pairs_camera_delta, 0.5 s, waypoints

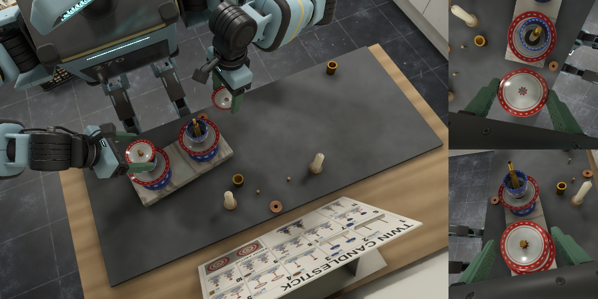R -201 5 824, 61 1 79, 53 74 -42, 82. L 4 -126 839, -6 51 86, -53 -74 41, 70. Base. Camera 916, -8 -43 -90

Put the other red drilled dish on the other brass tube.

R: position x=+0 y=+1 z=+2 rotation rx=+0.0 ry=+0.0 rz=+0.1 | L: position x=-43 y=+18 z=-12 rotation rx=-0.1 ry=-0.3 rz=+0.1 grip=-10 | base forward=+0 left=+0 turn_left=+0.0
